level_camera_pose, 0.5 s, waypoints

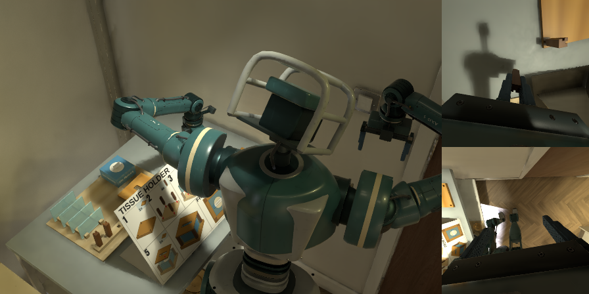R 440 984 1001, 0 100 0, 92 0 -39, 110. L -127 1248 1311, 0 100 0, 46 0 -89, 15. Base. Camera 2117, -2 69 72, 100 3 0
R610746500500600500592500461110 L468812578500600500546500411015 B500500500

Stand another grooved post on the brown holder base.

L509811594500600501578501437000
